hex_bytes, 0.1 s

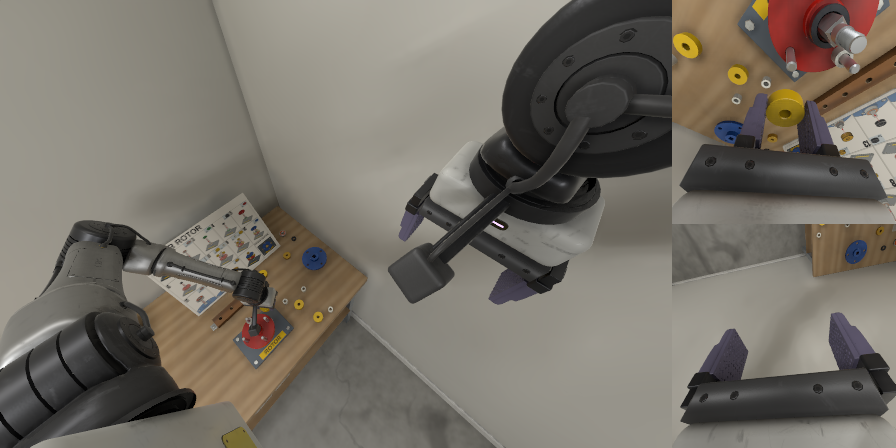R 126 218 110, 0 100 0, -74 0 67, 94. L -239 801 210, 0 100 1, -100 0 10, 37. Base. Camera 960, 0 83 55, 100 0 0

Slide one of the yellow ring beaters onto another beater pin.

8008008008008008000008777F67D07FF7F5850ABC800800800
